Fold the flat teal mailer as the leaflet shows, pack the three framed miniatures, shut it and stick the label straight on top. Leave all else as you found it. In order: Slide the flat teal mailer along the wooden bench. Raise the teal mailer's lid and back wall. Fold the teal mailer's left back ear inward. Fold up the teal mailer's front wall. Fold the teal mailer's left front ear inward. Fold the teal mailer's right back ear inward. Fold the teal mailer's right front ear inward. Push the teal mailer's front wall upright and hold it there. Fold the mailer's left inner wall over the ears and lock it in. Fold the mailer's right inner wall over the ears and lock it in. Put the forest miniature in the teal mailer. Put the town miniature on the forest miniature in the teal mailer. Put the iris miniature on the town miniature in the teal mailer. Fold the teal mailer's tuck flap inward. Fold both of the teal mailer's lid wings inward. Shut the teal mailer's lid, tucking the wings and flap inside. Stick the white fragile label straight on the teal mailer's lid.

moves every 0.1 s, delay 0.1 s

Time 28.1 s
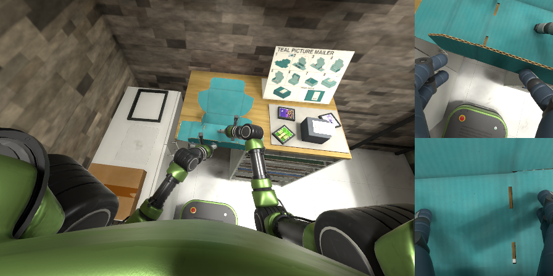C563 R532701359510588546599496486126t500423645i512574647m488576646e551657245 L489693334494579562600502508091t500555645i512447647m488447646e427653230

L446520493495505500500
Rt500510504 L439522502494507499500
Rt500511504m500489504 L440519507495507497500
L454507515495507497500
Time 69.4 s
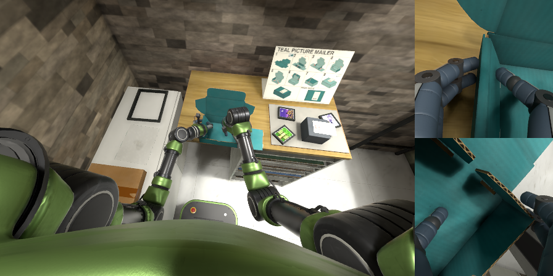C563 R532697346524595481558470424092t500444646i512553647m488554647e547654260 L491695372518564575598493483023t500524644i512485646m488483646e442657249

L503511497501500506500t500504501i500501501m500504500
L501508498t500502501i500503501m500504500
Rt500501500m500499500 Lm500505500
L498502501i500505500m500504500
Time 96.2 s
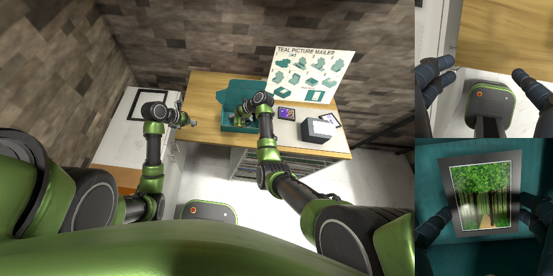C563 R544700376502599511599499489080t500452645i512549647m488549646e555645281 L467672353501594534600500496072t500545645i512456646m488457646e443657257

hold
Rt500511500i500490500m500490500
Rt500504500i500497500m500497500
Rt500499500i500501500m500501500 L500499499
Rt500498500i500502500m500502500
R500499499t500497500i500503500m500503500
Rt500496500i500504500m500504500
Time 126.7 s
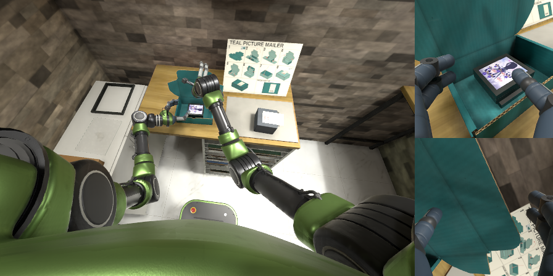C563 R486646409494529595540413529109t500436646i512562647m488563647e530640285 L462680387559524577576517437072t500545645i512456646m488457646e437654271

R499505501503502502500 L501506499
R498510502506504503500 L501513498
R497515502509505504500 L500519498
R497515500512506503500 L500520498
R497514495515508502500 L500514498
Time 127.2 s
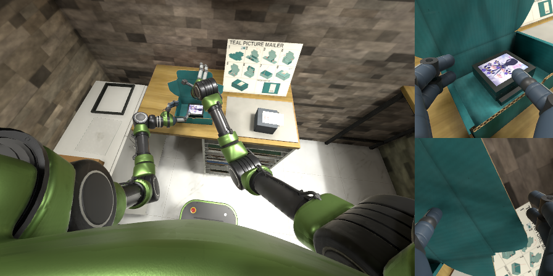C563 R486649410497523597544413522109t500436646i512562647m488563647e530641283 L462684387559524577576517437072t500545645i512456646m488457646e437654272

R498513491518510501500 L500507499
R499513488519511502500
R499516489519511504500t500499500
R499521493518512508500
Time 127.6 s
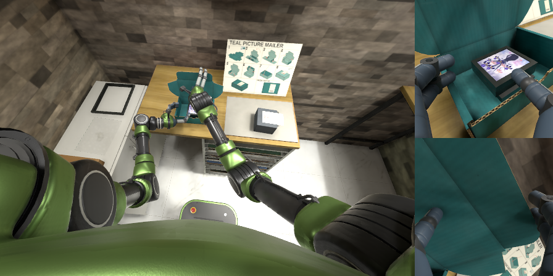C563 R485652409506506600546411503110t500437646i512562647m488566646e529644279 L461686388559523578576517437071t500544645i512456646m488456646e437654273

R499526497516512513500m500494501 Lt500502500
R499529499512511517500t500497500m500491502
R499529500508509521500m500488503
R499524501503506524500t500502500i500499500m500492503
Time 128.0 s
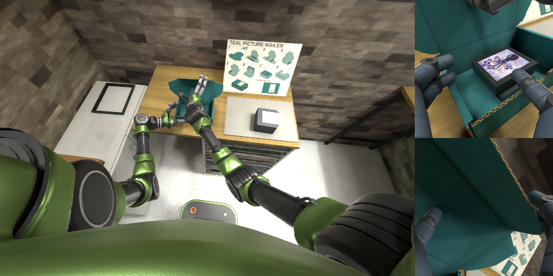C563 R484659408521489597555419479113t500435646i512562647m488569645e527644277 L462686388559523578576517437072t500545645i512456646m488457646e437654274

R498519502500503525500t500508501i500496501m500493503
R499514503497500526500t500512501i500493501m500492502 Lm500499500
R500511504495498524500t500498499i500502499m500497500 Lm500499501
R501508503495498518500t500494499i500504499
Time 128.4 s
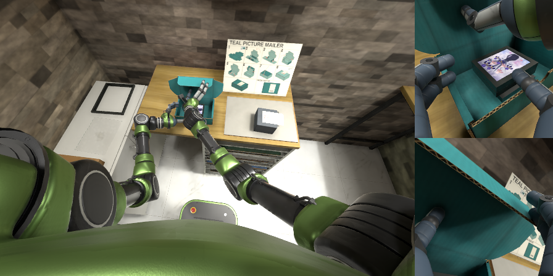C563 R483664408526493596571434475103t500442647i512559648m488565647e526643278 L462686388559523578576517437072t500545645i512456646m488457646e437654274

hold
hold
Rm500498501 Lm500499500
hold
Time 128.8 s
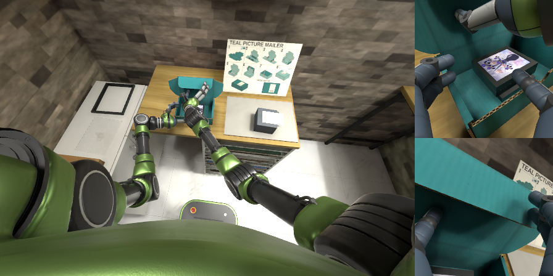C563 R482666409525500597580444479110t500436646i512563647m488564646e527644278 L462686388559523578576517437072t500545645i512456646m488456647e437654274

hold
hold
R506492493500501501500 Lm500498500
R511482486t500504500i500496500
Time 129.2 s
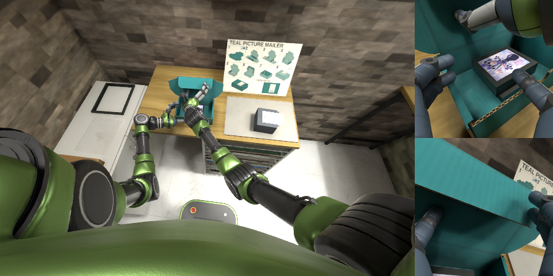C563 R482666408525500597580444479110t500436646i512563647m488564646e527644278 L462686388559523578576517437072t500545645i512456646m488456647e437654274

R519475481499500503500t500511500i500489500m500501500
R526472480497498506500t500511500i500489500m500501500 L501503498
R536474482494495511500t500511500i500489500 L501493498
R542476485492492514500t500511500i500489500 L498481500498500500500t500496500i500505500m500503500
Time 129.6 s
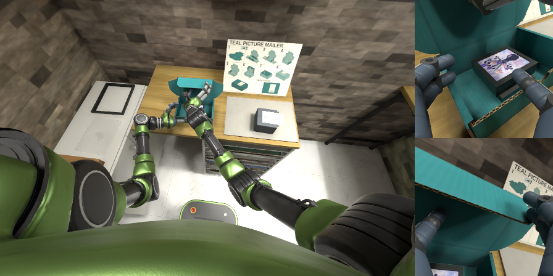C563 R487659403525502597582446480096t500445646i512554647m488563647e531648272 L462686388559523578576517437072t500545645i512456646m488456647e437654273

R544479488491490517500t500511500i500489500 L487473508494498496500t500493500i500506501m500506500
R543483490491489518500t500511500i500488500 L474469516489495492500t500489499i500508500m500508499
R540490493491489518500t500511500i500488500 L464471523485493489500t500479496i500516498m500517498
R536496496491489518500t500506499i500496499m500493500 L460472526482492487500t500496500i500505500m500505500
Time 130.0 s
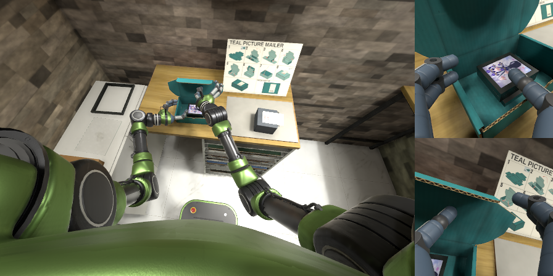C563 R500653399514515598591460493077t500458646i512541647m488563647e541652264 L458679389558526577578511438061t500538645i512461647m488461647e436654274

R534503500491489518500t500502500i500498500m500497500 L459473529482492487500t500497500i500504500m500503500
R532506502491489518500t500502500i500497500m500490500 L463473533483492489500t500506502i500497501m500498501
R529510504490489518500i500497500m500489500 L472474541487493493500
R526512505490489518500m500489500 L482475546491494497500
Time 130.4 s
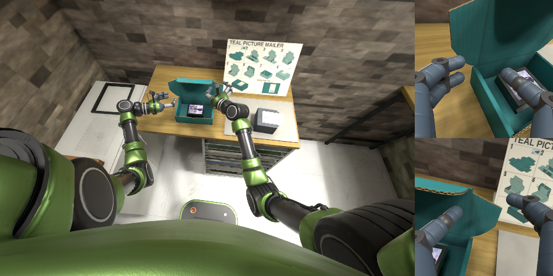C563 R513654398496528596598481510064t500464646i512535647m488556647e548653263 L444670400555535576583486446047t500532645i512468646m488468646e428648288

R521515507490489518500m500489500 L491482536495496499500
R517517509490489518500m500489500 L497489520
R512519510490489518500m500488500
R510519510491489518500t500502500i500499500m500497500
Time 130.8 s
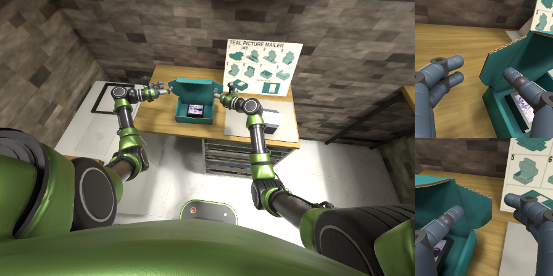C563 R518659400480536591598500521056t500465646i512533646m488544647e551651267 L440665411553538576585481451050t500534645i512467646m488467647e426643296

R507514507494492513500t500512497i500491498m500494499
Rt500501500i500500501m500497500
Rt500497501i500502501m500495500
Rt500494501i500504501
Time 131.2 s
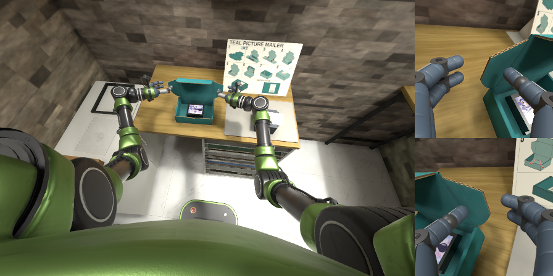C563 R520664403465538586594518530044t500472644i512529646m488536646e553649274 L440664412552538576585481451050t500534645i512467646m488467647e426643296

hold
hold
hold
R499499504499497501500 L503500504499502499500
R497499510498495503500 L505499509498505498500
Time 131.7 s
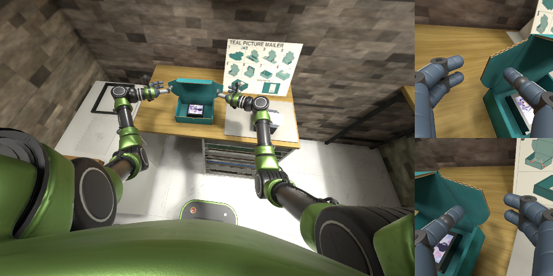C563 R520664403465538585593518531050t500466645i512533647m488534647e554649274 L440664412552538576585481451050t500534645i512467646m488467647e426643296

R496498514498493504500 L508498513498508497500
R494499515498492504500 L510498514498508496500
R487499512498493503500 L517498510498506497500
R480498508 L523498504498504498500
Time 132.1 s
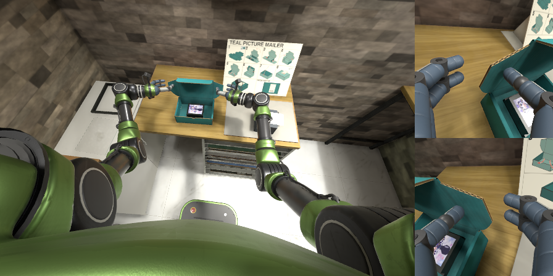C563 R519664407458538582590522536050t500466645i512533647m488534647e554645281 L442664415558538572581477446050t500534645i512467646m488467647e424638303

R475498503499500500500 L527498499499500501500
R475499500500505498500 L527499496500495503500
R480500498500511495500 L522500494501489506500
R486501496499516492500 L515500493501484508500
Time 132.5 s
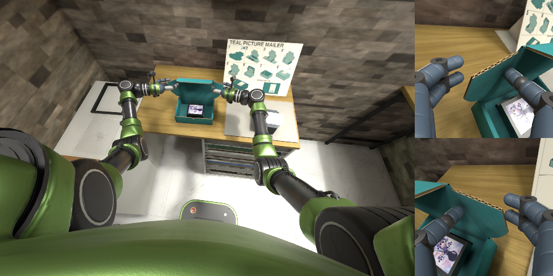C563 R512664409456539581590523538050t500466645i512533647m488534647e552643284 L450664416560539570580476445050t500534645i512467646m488467647e427639303

R491501494499519490500 L510500492501481509500
R493500493499521489500m500499500 L507500491501479510500
R494501492499522489500m500498500 L506501491501479511500
R494501491500522489500m500497500 L505501491502478511500
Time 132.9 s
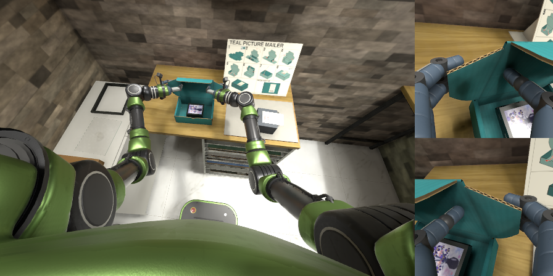C563 R508665409476544587597514520051t500466645i512533647m488535647e547647278 L453665415541544580591485462051t500534645i512467646m488466647e433647292

R494501491500522490500m500496500 L505501491502478511500
R494501491500522489500 L505501491502478511500
R494501492499522489500m500496499 L506501491501478511500m500502500
R493501492499522489500m500496499 L507502491501478511500
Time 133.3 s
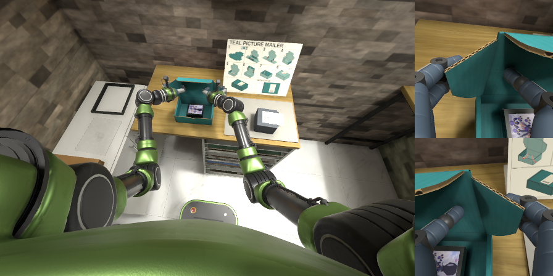C563 R506666407506546589600501492050t500466645i512533647m488534647e542649272 L454666412511546588599499488051t500534645i512467646m488466647e440653279

R491501492499522489500 L508502490501478511500
R489501491500520490500t500504501i500495500m500499500 L510501489502480510500t500496500i500504500
R487499488501509496500t500504500 L511499486501492504500t500495500i500505500
R487496486501496503500t500505500i500495500m500501500 L512497483500505497500t500495500i500505500
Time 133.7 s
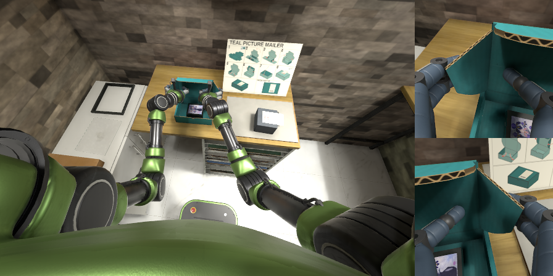C563 R504667405529545584596490472047t500468645i512532647m488532646e537648273 L456667410488545588599510509049t500533645i512467646m488467647e443654274

R488495486501485508500t500504499i500496499m500496499 L511495483500515492500t500499500i500501500
R490495488501480510500t500514496i500489497m500488497 L510495486500520490500t500491498i500507499m500509498
R491495491501478511500t500522492i500482495m500479495 L510495490500522489500t500482494i500515496m500518496
R491496494501478511500t500521491i500481494m500479494 L510496493499522489500t500476491i500521494m500523494
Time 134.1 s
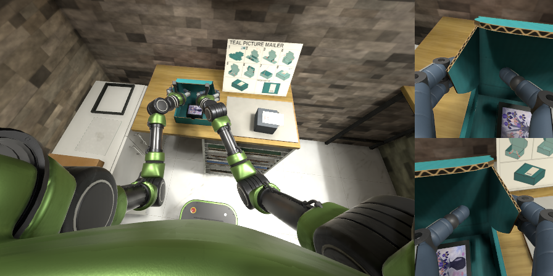C563 R500666401519546587598495481038t500475644i512528646m488531646e539650269 L459666405499546589600504499042t500527645i512470647m488467647e443655270

R490496497501478512500t500490504i500501501m500501502 L510496495499522489500t500485494i500516495m500516496
R490496498502479511500t500483507i500506502m500509504 L510496496499521489500t500514505i500496502m500495503
R492496498502485508500i500505502m500510504 L508496497500516492500t500520508i500494503
R495497498501491505500 Lt500518506i500494502m500490503
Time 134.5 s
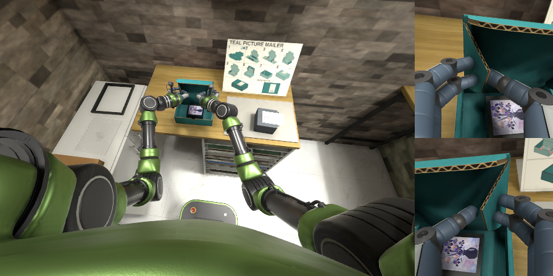C563 R496665399492546589600508505028t500480644i512528647m488522646e543651268 L462666403526545585597492475013t500511640i512478645m488484644e440654274

Ri500495500m500502501 L503498498t500507502i500499501m500494501
Ri500493499m500501500 Lt500501500
Ri500491499m500499500 Li500504500m500499500
Ri500489498m500499499 Li500505499m500501500
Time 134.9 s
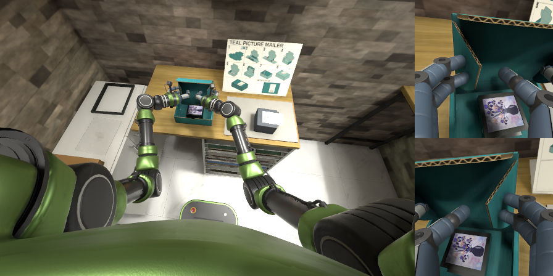C563 R495665399483544588598512513039t500474645i512533648m488527647e543651269 L464665403534544583594488468039t500527646i512469648m488473647e439653277

R510499493500498500500t500492500i500497498m500506499 L491499496500502499500t500507500i500498499m500494500
R528497482500495502500 L473498488499505497500
R539493475499494506500t500492500i500500498m500507500 L460495483498506495500t500508500i500496499m500493500
R539487475496494510500t500488500i500510499m500513500 L458490483496506492500t500510500i500492499m500490500
